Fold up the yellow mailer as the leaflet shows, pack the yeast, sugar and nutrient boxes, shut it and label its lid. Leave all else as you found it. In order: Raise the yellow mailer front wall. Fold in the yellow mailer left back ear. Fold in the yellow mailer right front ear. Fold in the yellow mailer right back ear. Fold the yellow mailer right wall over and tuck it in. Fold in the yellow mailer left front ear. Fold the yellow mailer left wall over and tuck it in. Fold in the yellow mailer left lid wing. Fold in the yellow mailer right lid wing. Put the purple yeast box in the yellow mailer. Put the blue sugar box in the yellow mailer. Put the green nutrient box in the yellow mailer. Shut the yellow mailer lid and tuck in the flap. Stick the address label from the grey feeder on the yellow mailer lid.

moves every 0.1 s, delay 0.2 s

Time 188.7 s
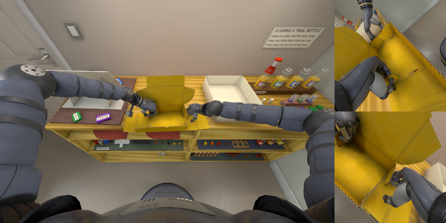C552 R534647351486599496474500597039t515520624i521575625m504573625r487574622l472576609e612571290 L473648356497599510400498493000t519467608i520453606m507454561r490457556l478459550e409548310 E500552

hold
L497515498
Ri501497500 L497509498
R498501502i501497500 L497504498e494506497
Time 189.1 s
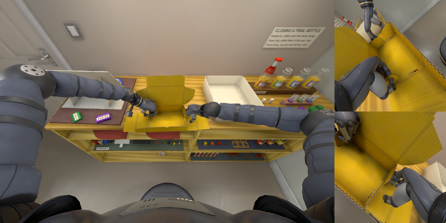C552 R533646350487599497476500597039t515520624i521574626m504573625r487574622l472576609e611571291 L473648356497599510400498493000t519467608i520453606m507454561r490457556l478459550e409548310 E500552

R495501501500500499500i500497500 L498503498e494506497
R492501499501502497500 Le496506498
R490500497501503497500
R491500497501503497500i500500499
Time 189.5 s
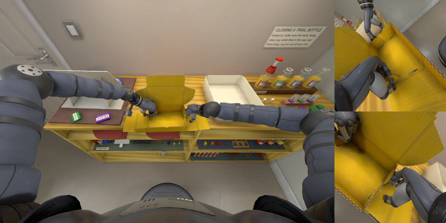C552 R532646350488599497477500597037t515520624i521571625m504573625r487574622l472576609e610572290 L473647354497600508400498494000t519467608i520453606m507454561r490457556l478459550e408548308 E500552

R494500499i500501500
hold
Ri500502500 L499510498
L499515497
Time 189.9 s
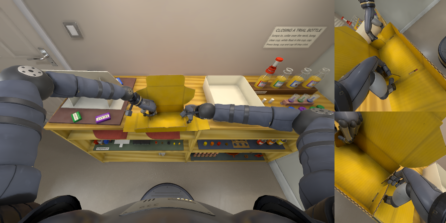C552 R529646349491600499480499598037t515520624i521571625m504573625r487574622l472576609e608573292 L473647354497600508400498494000t519467608i520453606m507454561r490457556l478459550e408549308 E500552

L498516497
R499502502 L498515498
hold
hold
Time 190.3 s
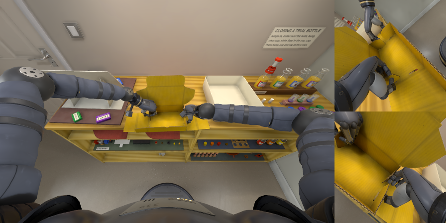C552 R529646349491600499480499598038t515520624i521573625m504573625r487574622l472576609e608573293 L473648355498600509400498494000t519467608i520453606m507454561r490457556l478459550e408550309 E500552

R516499505499499498500i501501501
R533497509499497496500e516485490
R544495517498494491500e514476494 L498515498497500500500
R545495525498491486500i500499500
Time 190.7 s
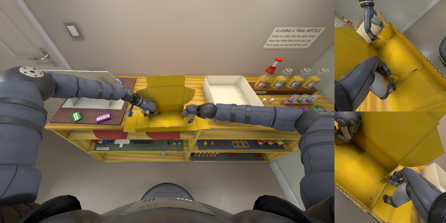C552 R536645351494600499478500598038t515520624i521574626m504573625r487574622l472576609e612570291 L474648355498600509400498494000t519467608i520453606m507454561r490457556l478459550e408549309 E500552

R537498531498491486500
R526505532498493489500
R513511530499496493500
R504516524
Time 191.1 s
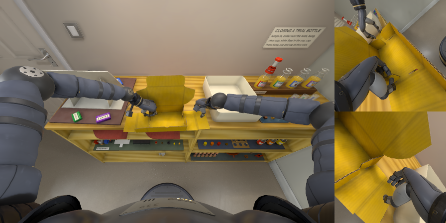C552 R552644361512599496468508594038t515520624i522573626m504573625r487574622l472576609e611563293 L473648355497599510400498494000t519467608i520453606m507454561r490457556l478459550e408549309 E500552

R500517515
R499516505
R500510497
R501504492
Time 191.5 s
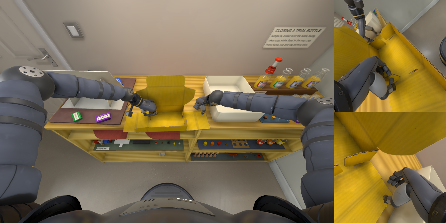C552 R554650367515599496466509594038t515520624i522573626m504573625r487574622l472576609e607566296 L474648355497599510400498494000t519467608i520453606m507454561r490457556l478459550e408549309 E500552

R502503488
R502501488i499500500e508495494
R503490489
R503479489500500501500i500495499
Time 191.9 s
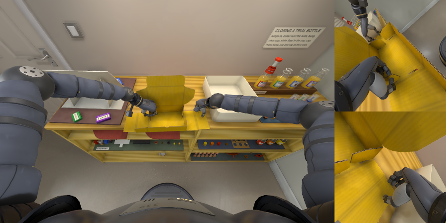C552 R554650363515599497467508594040t515520624i521577626m504573625r487574622l472576609e610566294 L473648355497599510400498494000t519467608i520453606m507454561r490457556l478459550e408549309 E500552

R504481476503500503500i500494499
R506493459505500505500i500497499
R507503448506501507500i501500500
R508507444507501508500i500501500
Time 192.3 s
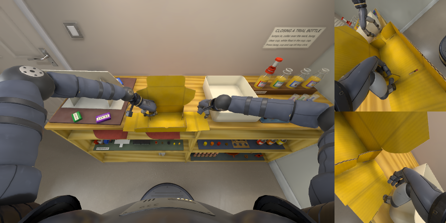C552 R556644351511599501466502594037t515520624i521572625m504573625r487574622l472576609e619563284 L473648355497599510400498494000t519467608i520453606m507454561r490457556l478459550e408549309 E500552

R507508442508501508500e527506449
R507508442508501507500e522503450
R507509442507501507500e518501451
R507508447507501507500e514497456
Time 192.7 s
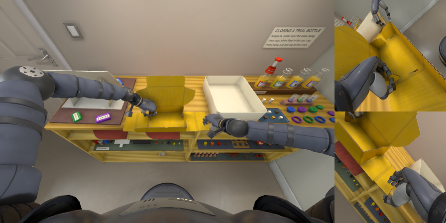C552 R559646326500599514469487594038t515520624i521573625m504573625r487574622l472576609e631567263 L473648355497599510400498494000t519467608i520453606m507454561r490457556l478459550e408549309 E500552

R504505467e508497472
R501502490501500502500e501499491
R499502503
hold
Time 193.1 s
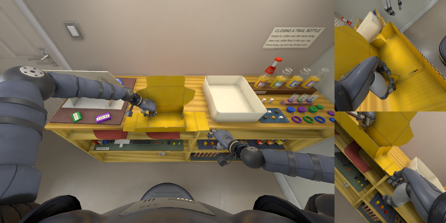C552 R560647311494598520471479593038t515520624i521573625m504573625r487574622l472576609e634566251 L473648356497599510400498494000t519467608i520453606m507454561r490457556l478459550e408549310 E500552

R500504504
R501517506501499500500
R501531510503497501500
R501538511504496502500 L498516498
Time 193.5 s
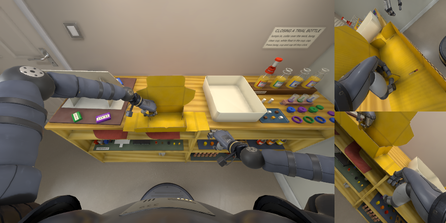C552 R560650312493598521470478593038t515520624i521573625m504573625r487574622l472576609e634567252 L473648356497599510400498494000t519467608i520453606m507454561r490457556l478459550e408549310 E500552

R501538511504496501500
R501537510504496501500
R501533512504497501500
R501526514502498501500
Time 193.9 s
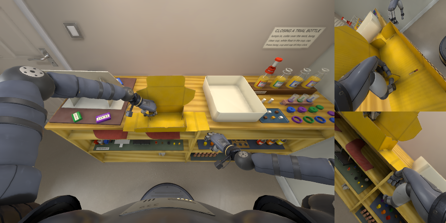C552 R561666316490596527465472589038t515520624i521573625m504573625r487574622l472576609e631576255 L473648355497599510400498494000t519467608i520453606m507454561r490457556l478459550e408549309 E500552

R500517518501498501500e493510511
R500510520
R500503519
R501488512499499499500
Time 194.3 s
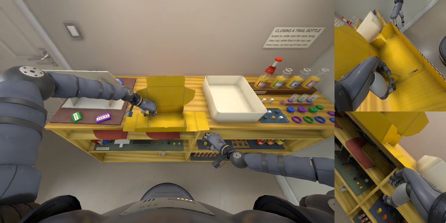C552 R561673321488595529463469588038t515520624i521573625m504573625r487574622l472576609e628581258 L473647356497599510400498494000t519467608i520453606m507454561r490457556l478459550e408549309 E500552

R502473506498497499500
R502465502496494498500
R501464502496493498500
R498465503495491497500
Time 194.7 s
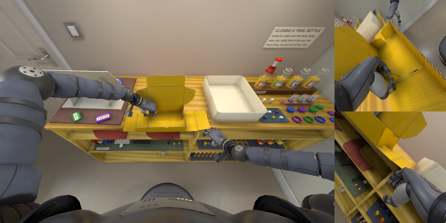C552 R562664324488596526459472587038t515520624i521573625m504573625r487574622l472576609e630574259 L473647356497599510400498494000t519467608i520453606m507454561r490457556l478459550e408549309 E500552

R496466504494488497500 L498516498
R494468506494486497500
R492471507494486496500
R489475508495484496500e494465524
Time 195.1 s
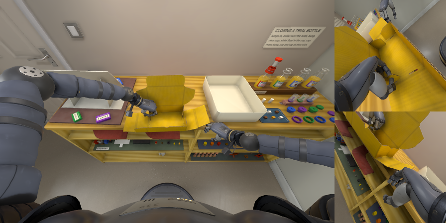C552 R560649325489598517444480581037t515520624i521573625m504573625r487574622l472576609e633561259 L473647356497599510400498493000t519467608i520453606m507454561r490457556l478459550e408549309 E500552

R489478509495483496500
R492484509496486497500m501501500e487464527
R495489509498490498500e490477517
R496494507498492498500e493485512
